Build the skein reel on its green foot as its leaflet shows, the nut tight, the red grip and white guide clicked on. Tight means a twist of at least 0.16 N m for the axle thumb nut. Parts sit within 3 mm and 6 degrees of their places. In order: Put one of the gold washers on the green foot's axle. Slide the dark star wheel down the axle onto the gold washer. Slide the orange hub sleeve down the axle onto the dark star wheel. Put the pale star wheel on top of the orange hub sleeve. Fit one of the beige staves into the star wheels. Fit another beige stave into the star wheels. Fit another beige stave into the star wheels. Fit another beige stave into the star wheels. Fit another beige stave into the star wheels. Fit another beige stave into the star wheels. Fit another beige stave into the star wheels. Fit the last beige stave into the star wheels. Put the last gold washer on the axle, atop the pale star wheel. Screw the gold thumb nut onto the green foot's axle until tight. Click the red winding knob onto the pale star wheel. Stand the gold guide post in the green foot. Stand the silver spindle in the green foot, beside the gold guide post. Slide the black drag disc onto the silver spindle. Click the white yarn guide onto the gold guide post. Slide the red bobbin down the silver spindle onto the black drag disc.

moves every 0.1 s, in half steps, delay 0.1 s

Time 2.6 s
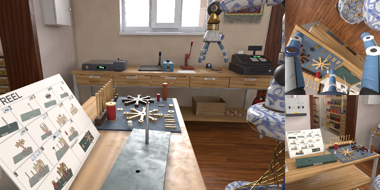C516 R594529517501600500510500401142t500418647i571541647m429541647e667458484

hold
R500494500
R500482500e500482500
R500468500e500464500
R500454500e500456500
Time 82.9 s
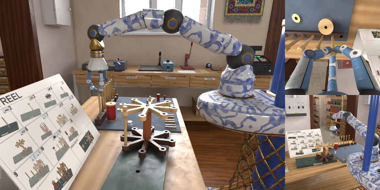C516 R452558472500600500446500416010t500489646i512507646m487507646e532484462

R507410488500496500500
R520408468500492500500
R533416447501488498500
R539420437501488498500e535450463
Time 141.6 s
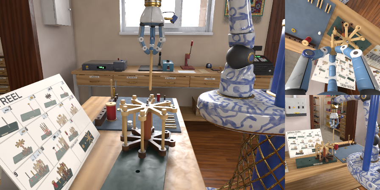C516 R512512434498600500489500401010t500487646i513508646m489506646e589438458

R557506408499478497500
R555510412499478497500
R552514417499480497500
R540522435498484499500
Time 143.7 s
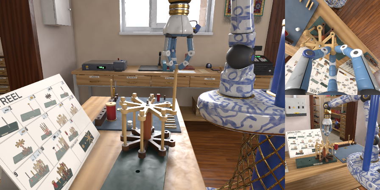C516 R529521407500600499512500401010t500487646i513507646m490506645e592438454

hold
hold
hold
R501486503t500508496i487494494
R501476503
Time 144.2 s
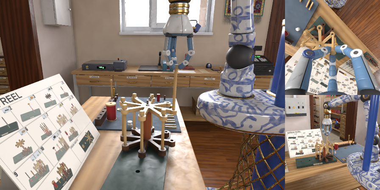C516 R529521407500600500512500401010t500487646i513507646m490506646e592438454

R501482503
R500492500
hold
hold
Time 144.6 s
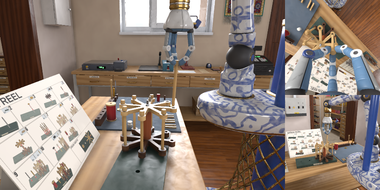C516 R529518407500600500512500401010t500488646i513507646m490506646e593437454

Ri487494493m510494495
R502504501
R502508501
R502508501
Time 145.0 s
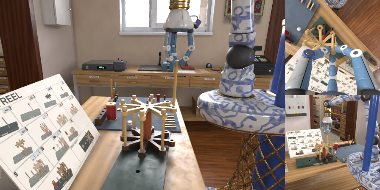C516 R529518407500600500512500401010t500488646i513508646m490506646e593437454

R502508501
R501508503
R499510502
R500510500
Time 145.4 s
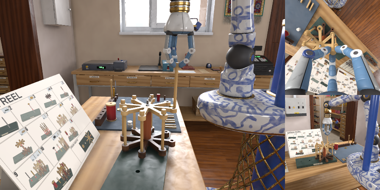C516 R529520407500600500512500401010t500488646i513508646m489506646e593437454

R500510500
R500508500
R500498500m511495494
R500498500
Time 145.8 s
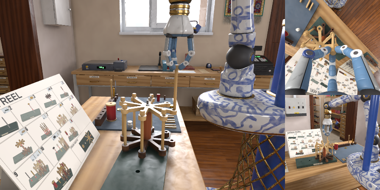C516 R529522407500600500512500401010t500488646i513508646m489506646e592438454

hold
hold
hold
hold
R500488500
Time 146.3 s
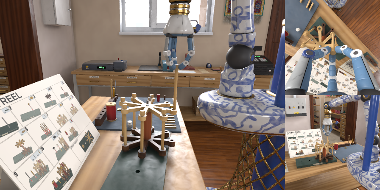C516 R529521407500600500512500401010t500488646i513508646m489506646e592438454

R500476500
R500482500i489493494m512496494
R500494500
hold
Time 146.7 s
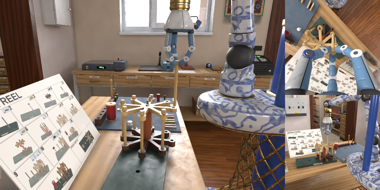C516 R529518407500600500512500401010t500488646i513508646m490506646e593437455

hold
hold
R497502498
R495506497
R495508497
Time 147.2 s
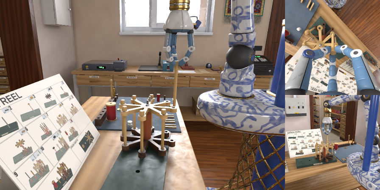C516 R529519407500600500512500401010t500488646i513508646m490506646e593437454

R498510499
R500510500
R500510500
R500512500
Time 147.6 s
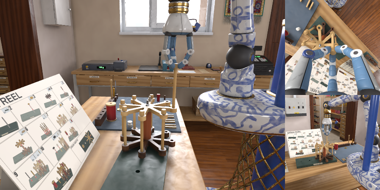C516 R528521407500600500512500401010t500488646i513508646m490506646e592438454

R500512500
hold
hold
hold
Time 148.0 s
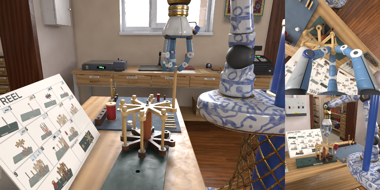C516 R528523407500600500512500401010t500488646i513508646m490506646e591438453

R497518501
R497538501498500499500
R497558501
R497572501499500497500
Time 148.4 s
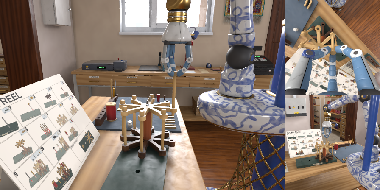C516 R528528407500600499512499401010t500488646i513508646m490506646e590438452

R499580502
R498576499
R500562500
R500544500
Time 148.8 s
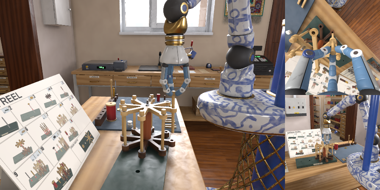C516 R527545407502600499512499401010t500488646i513508646m490506646e584441448

R500522500i488493493m511494494
R500506500
Rt500506497i490495495m509496495
hold
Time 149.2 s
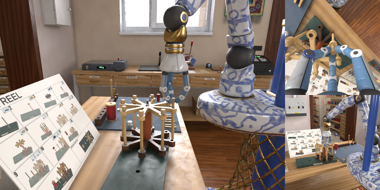C516 R527549407501600499512499401010t500488646i513507646m490506646e582442447

hold
R501502503499500502500
R502506504500500504500
R503510502
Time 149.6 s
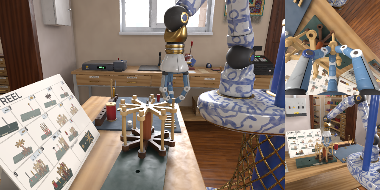C516 R528550407500600499512499401010t500487646i513508646m490506646e582442447

R502510501
R502510501
R500510500
R500510500
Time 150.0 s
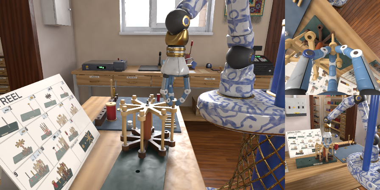C516 R528552407499600499512499401010t500487646i513508646m490506646e582442447

R500510500
hold
hold
hold
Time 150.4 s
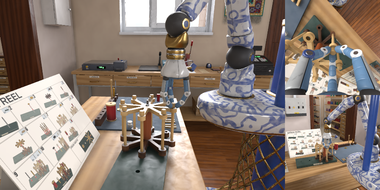C516 R528554407499600499512499401010t500487646i513508646m490506646e581442446

Rt500503498i495497497m505498497
R500500500500502500500t500501500i499500500m501500500
Rt500499500i501500500m499500500
Rt500498500i501501500m499501500
Rt500498500i502501500m498501500
R499496502t500497500i502501500m498502500
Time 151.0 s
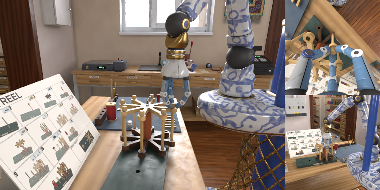C516 R528554407499600499511499401013t500486647i515508647m488507646e581442446

R497478508t500492500i507504500m492505500
R491462518500502500500t500490500i507504500m491505500
R473462547500510500500i505503500
R456470574500518500500
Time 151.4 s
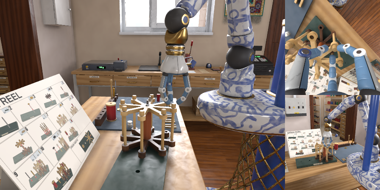C516 R527549409499600499511499401028t500478647i520512646m482511646e583441448

R450480589500522500500m498501500
R448488595501522503500
R448494595501522503500
R446494594502522501500
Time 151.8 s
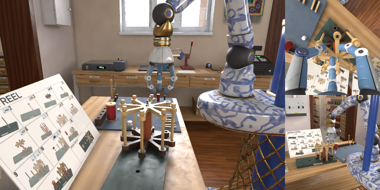C516 R517545427498600498496498400035t500474647i522513647m478513646e583440454

R445494596502522501500
R448496595502524501500
R448496595501524503500e470510507
R446496594501522503500
